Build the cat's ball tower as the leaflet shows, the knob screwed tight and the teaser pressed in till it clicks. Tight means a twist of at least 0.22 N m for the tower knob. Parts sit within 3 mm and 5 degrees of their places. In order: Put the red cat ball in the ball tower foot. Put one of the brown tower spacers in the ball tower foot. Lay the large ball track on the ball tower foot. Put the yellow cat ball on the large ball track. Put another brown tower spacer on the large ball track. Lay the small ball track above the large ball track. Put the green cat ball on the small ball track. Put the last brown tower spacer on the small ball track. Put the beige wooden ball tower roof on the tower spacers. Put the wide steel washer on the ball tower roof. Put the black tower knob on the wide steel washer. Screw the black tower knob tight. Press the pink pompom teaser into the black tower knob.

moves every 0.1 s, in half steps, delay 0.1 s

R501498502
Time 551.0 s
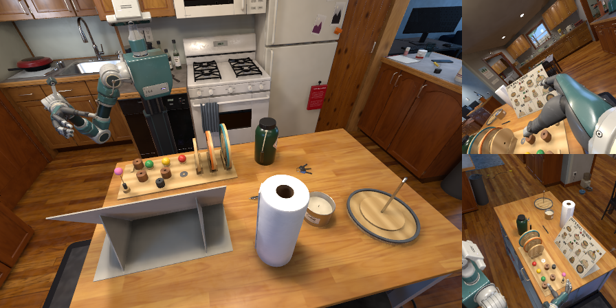C540 R355597420596523484487487402096t515488623i521606624m504606625r487607622l472604602e305659499

hold
Ri501500500r500489501l500498501
R503500503i502500500m501500500r500458494l502476507
Rm502500500r502436467l506446496
Rm502500500r503447447l507438468
Ri501500500r502475452l504461454
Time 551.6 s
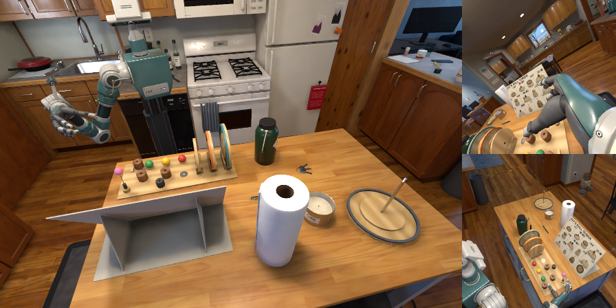C540 R355597421596523484487487402096t515488623i523605624m505606625r488565615l474579609e305659499

Rl501487464
Rl501500483
Rr500500498l501500495
R501494502l501500496
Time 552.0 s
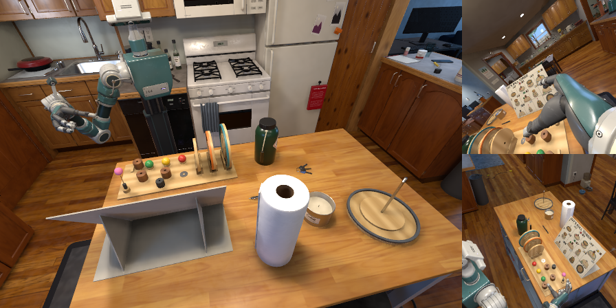C540 R355597421596523484487487402096t515488623i524605624m506606625r490540567l478539563e305659499

R501480502l500500498e500482500
R502462501e500464500
R503448503e498452499
R503446503e494450493
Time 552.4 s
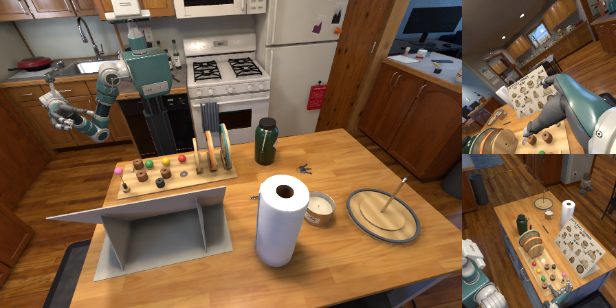C540 R355593420596522484487487402096t515488623i524605624m506606625r490540567l478539560e305656498

R501450504e496454495
R501454502e499456498
R501456502e502458501
R502464501e507460509
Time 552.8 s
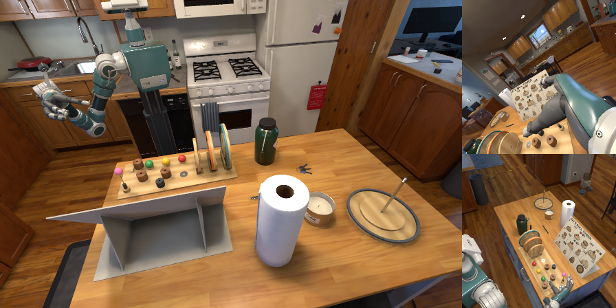C540 R355583421596523484487487402096t515488623i524605624m506606625r490540567l478539560e304646497

R503482503e508476514
hold
hold
hold
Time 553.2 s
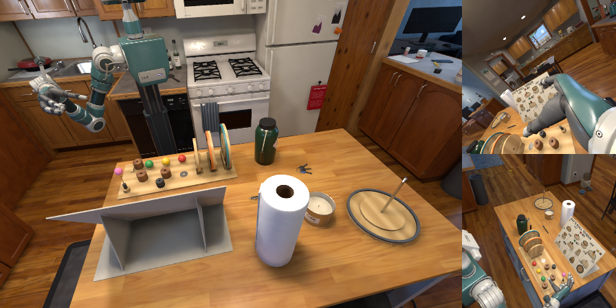C540 R356579421596523484487487402096t515488623i524605624m506606625r490540567l478539560e305640499

hold
hold
B500502499
B501506498
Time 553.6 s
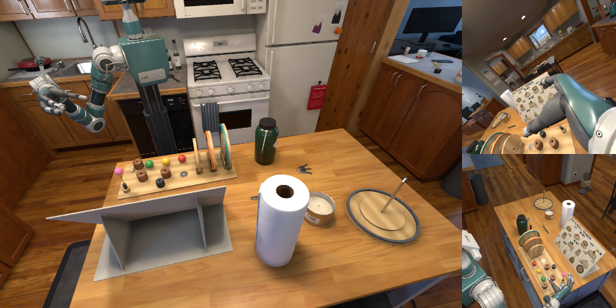C540 R355579421596523484487487402096t515488623i524605624m506606625r490540567l478539560e305641499

B503512497
B505518496
B506524494
B507529492
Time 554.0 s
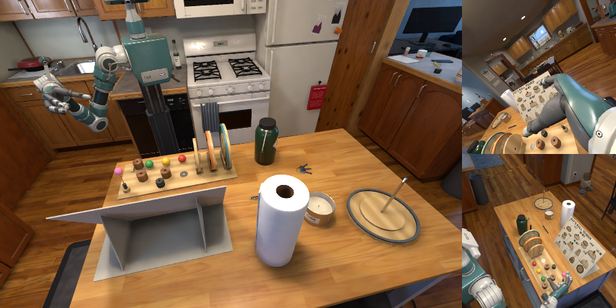C540 R359579422596522483486487402096t515488623i524605624m506606625r490540567l478539560e309641500

B508534490
R501498502 B509539489
B510543488
B512548487
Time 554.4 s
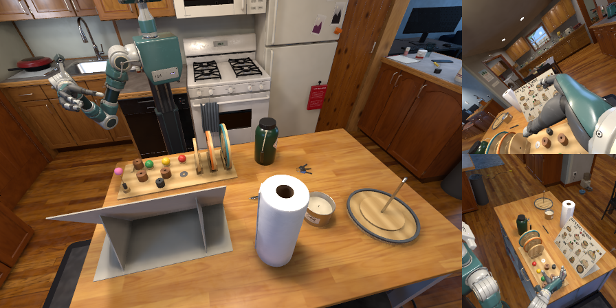C540 R370578427595522481483487402096t515488623i524605624m506606625r490540567l478539560e321641506

B513552486
B514557485
B515560484
B516563483
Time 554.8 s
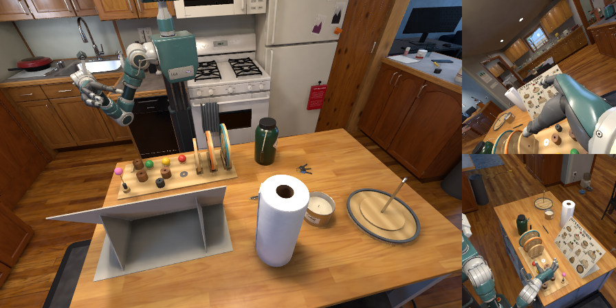C540 R389578433594522476479487403096t515488623i524605624m506606625r490540567l478539560e346640515

B516566482
B517569481
B518572480
B519573479
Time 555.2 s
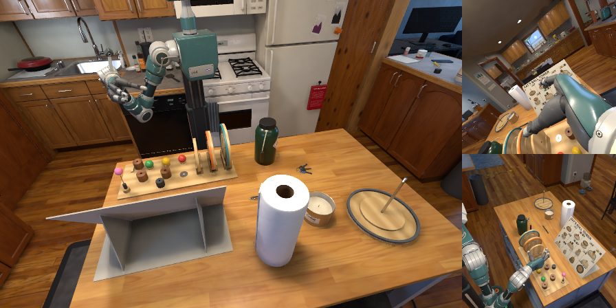C540 R408578439593522472474487404096t515488623i524605624m506606625r490540567l478539560e365640522

B519575479
B519576479
B519577479
B519577479
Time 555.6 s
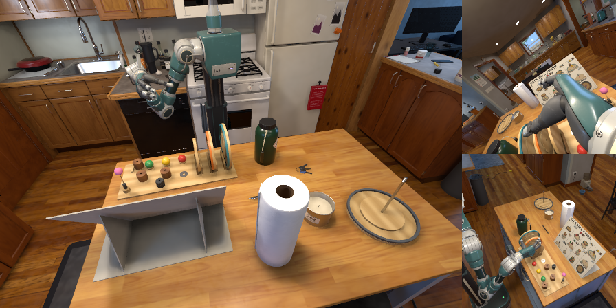C540 R433578445591523466469487406096t515488623i524605624m506606625r490540567l478539560e394640530

B519577479
B519576479
B519575479
B519574480
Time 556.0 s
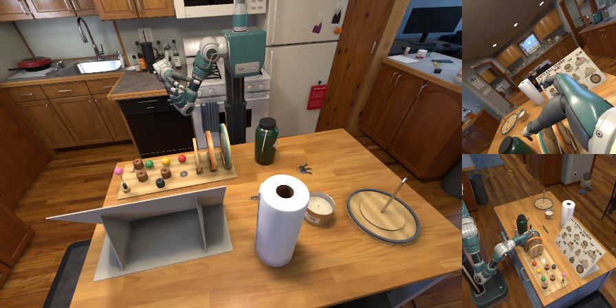C540 R458578449589523461463487408096t515488623i524605624m506606625r490540567l478539560e424640537

B518573480
B518571481
B517568481
B516565482
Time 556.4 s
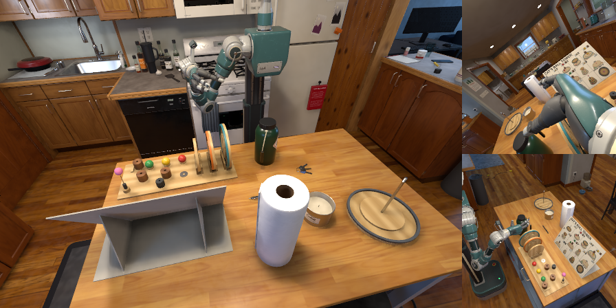C540 R482578452587523456458487410096t515488623i524605624m506606625r490540567l478539560e454640541

B515562483
B514558484
B513554485
B512550486
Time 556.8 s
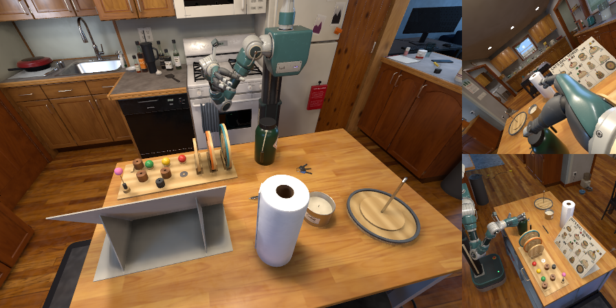C540 R502578453585523452454487412096t515488623i524605624m506606625r490540567l478539560e479640544

B511546488
B510541489
B509536490
B508531491
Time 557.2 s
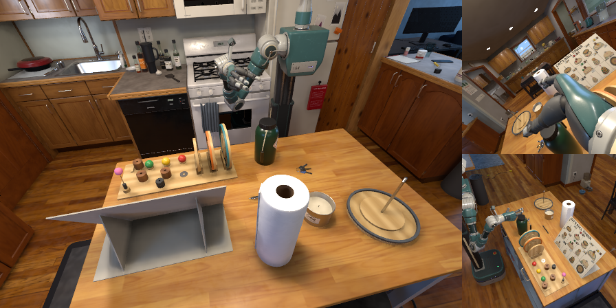C540 R518578454583523449450487414096t515488623i524605624m506606625r490540567l478539560e501640545

B507526493
B505521495
B503515496
B502510497
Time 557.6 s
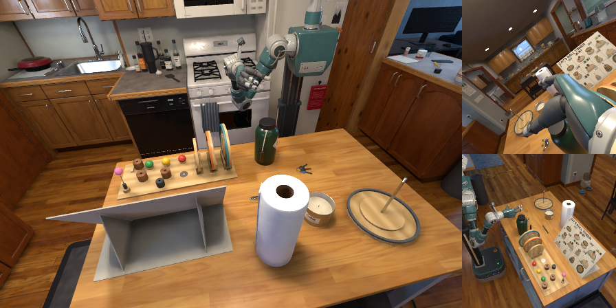C540 R525578453582523447449487415096t515488623i524605624m506606625r490540567l478539560e509640545

hold
hold
hold
hold
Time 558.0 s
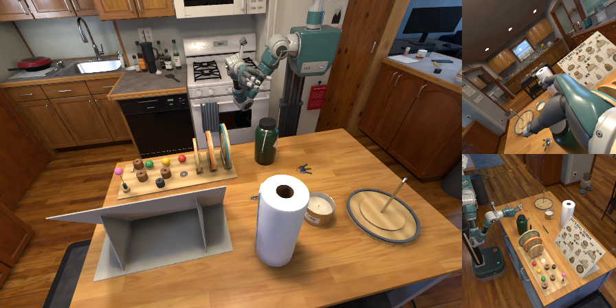C540 R526578454582522447449487415096t515488623i524605624m506606625r490540567l478539560e512640546

hold
hold
hold
hold
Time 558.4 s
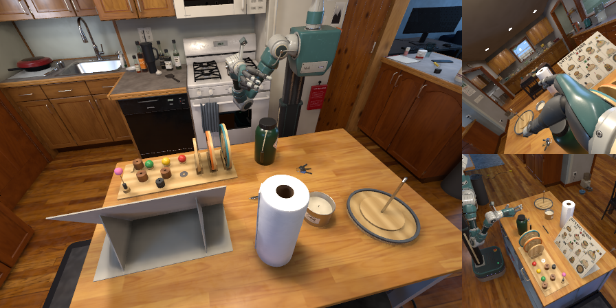C540 R527578454582523447449487415096t515488623i524605624m506606625r490540567l478539560e511640546

R480510495502504501500t500503501i500494501m500497500
R456522490507510502500t500508501i500489501m500492500
R432534486512516505500t500512501i500486501m500488500
R420542483514518504500t500512501i500489500m500488500
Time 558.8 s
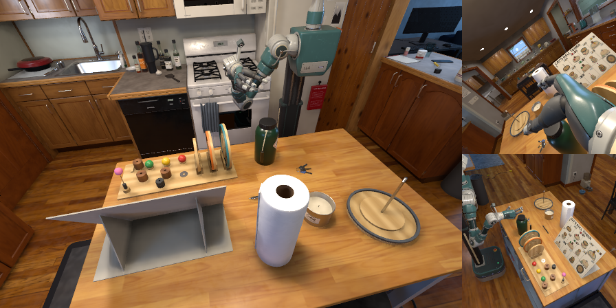C540 R520582452579525444445489417091t515493624i524597626m506601625r490540567l478539560e511640546

R410546484514522506500t500510500i500496500m500489500
R407548487517524508500t500505500i500497500m500495500
R407546493519528509500t500502500i500499500m500499500
R406548497521528509500t500509500i500494500m500496500r500501498l501501498
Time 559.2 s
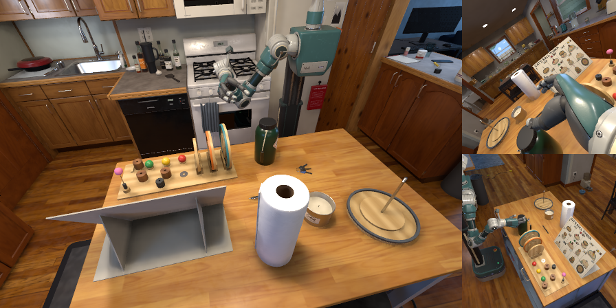C540 R501592448569535436434495425071t515504624i524589626m506590625r490540567l478539560e508638549

R405546504519530509500t500502500i500500499m500499500r500500499l501500500
R405546508521530509500t500508500i500498500m500496500r500500498l501500499
R406546512521532509500t500496500i500502500m500501500r500500501l500500501
R406548514521532509500
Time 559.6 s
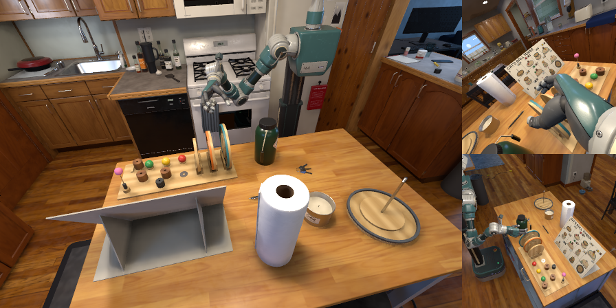C540 R481603449553549430420501440063t515510625i524587625m506587625r490540565l479539559e505635552

R409552515521532509500
R411554517524532510500i500501500
R415558516524532510500
R414562514521532509500
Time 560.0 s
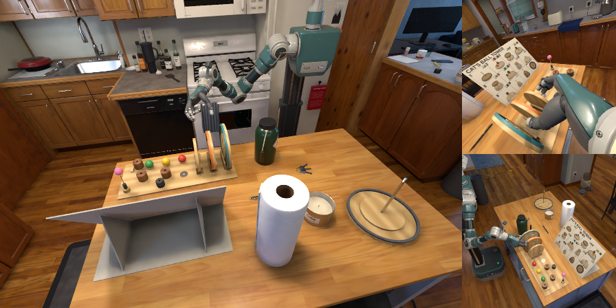C540 R461614452534563430409504460068t515505625i524588625m506588625r490540566l479539560e502633554

R417566509521532509500
R423568505521530509500
R431572497519528509500
R442576487517524508500
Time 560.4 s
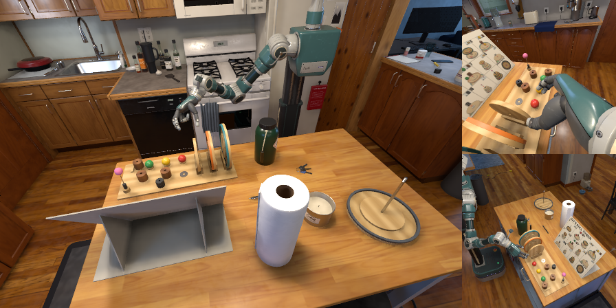C540 R443629454515575435402503480069t515505625i524588625m506588625r490540566l479539560e501632553

R459574478514520506500e496500472
R473568472509516504500
R487554470505510503500
R497542474502506501500
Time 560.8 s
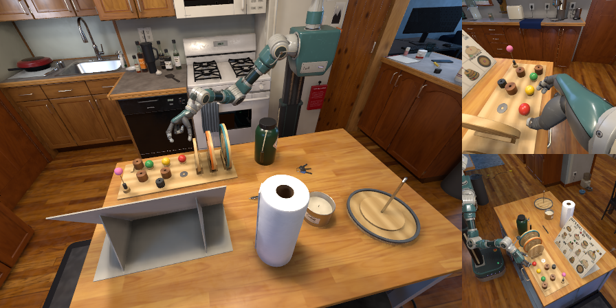C540 R434644450505580441400501493069t515505625i524588625m506588625r490540566l479539560e500632548

R502522485
hold
hold
R503498503
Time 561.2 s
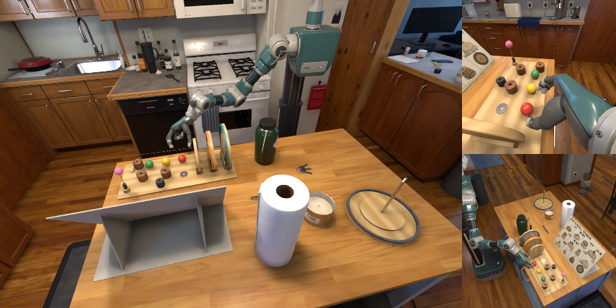C540 R434648447503581442400500494069t515505625i524588625m506588625r490540566l479539560e501633544

hold
hold
R503498503
R503496503
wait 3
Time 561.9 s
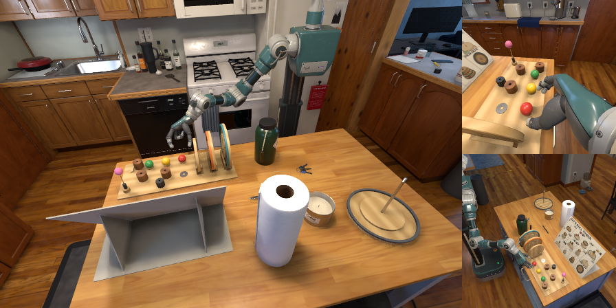C540 R434648447503581442400500494069t515505625i524588625m506588625r490540566l479539560e502633545

R505512495t500502500i500497500m500497500
R507526488502500501500t500504500i500495500m500495500
R509538479
R509538474502500499500t500504500i500495500m500495500
R508538477t500504500i500495500m500495500
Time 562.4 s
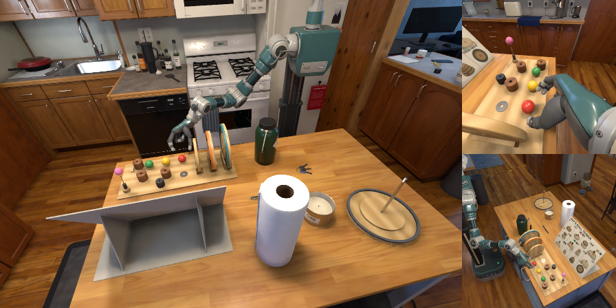C540 R435654444503582443400500494061t515508625i524584625m506584625r490540566l479539560e503635541

R507532481502500499500i500495500m500495500
R504524486t500504500i500495500m500495500
R503516489t500504500i500495500m500495500
R501508496t500504500i500495500m500495500
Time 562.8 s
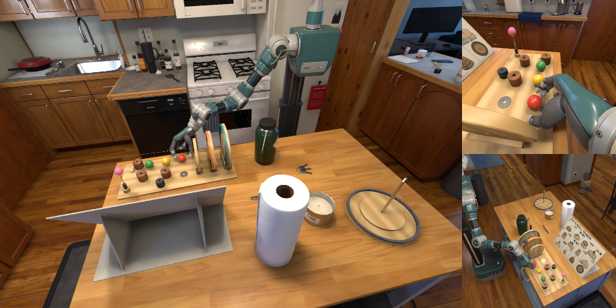C540 R436660440504583444400501494052t515512625i524578625m506579625r490540566l479539560e504635539

Rt500504500i500495500m500495500
Rt500504500i500495500m500495500
Rt500505500i500498500m500495500
Rt500505500i500501500m500495500
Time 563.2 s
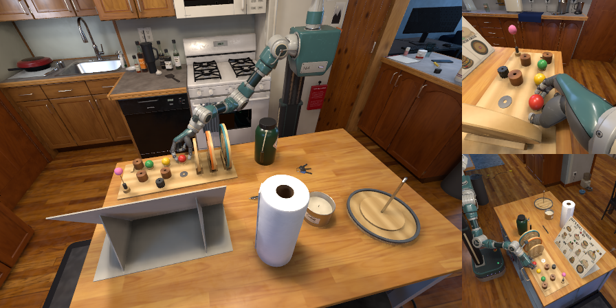C540 R436661439504582444400500494042t515517625i524573626m506573625r490540566l479539560e504635538

Rt500505500i500501500m500499500
Rt500505500
Rt500505500
Rt500506500
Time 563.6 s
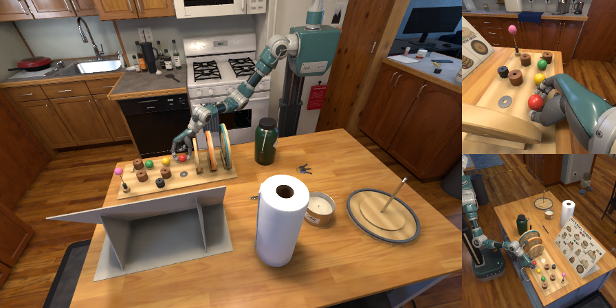C540 R436661439504583444400500494035t515522625i524573626m506570626r490540566l479539560e505636538

Rt500504499i500497499m500497499
Rt500507498i499494499m500494498r500500497l500500498
Rt500511497i499492499m500491498l501500497
Rt501512497m500493498r500500497
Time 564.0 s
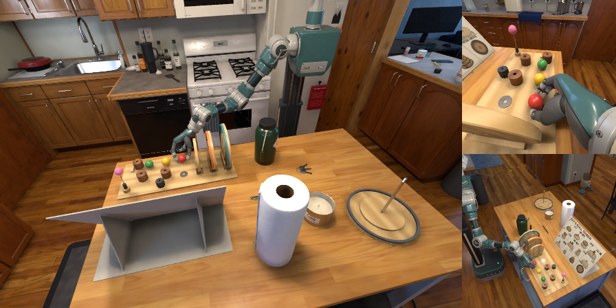C540 R436661439504583444400500494033t515524625i524573625m506570625r490540566l478539559e505636538

Rt501513497m500493498r500500497l501501497
R502496501t501514497i500493499r500500497
R502482501l500500498
R502466501r500500497l500500498
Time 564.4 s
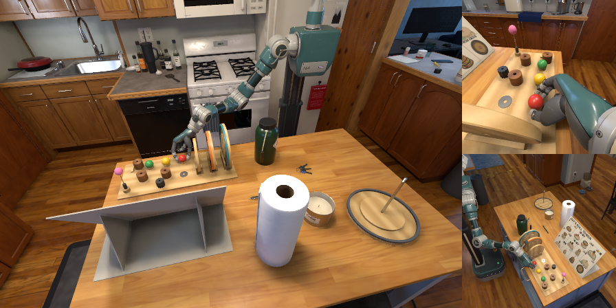C540 R436661439504583444400501494031t515524624i524572626m506569625r490540561l479540555e504635538

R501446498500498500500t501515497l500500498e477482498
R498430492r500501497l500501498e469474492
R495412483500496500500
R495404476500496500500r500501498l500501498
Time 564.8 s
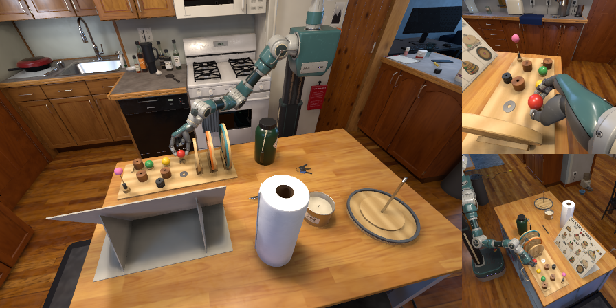C540 R436652438504583444400500494031t515524625i524572626m506569625r490540559l478540553e501633537

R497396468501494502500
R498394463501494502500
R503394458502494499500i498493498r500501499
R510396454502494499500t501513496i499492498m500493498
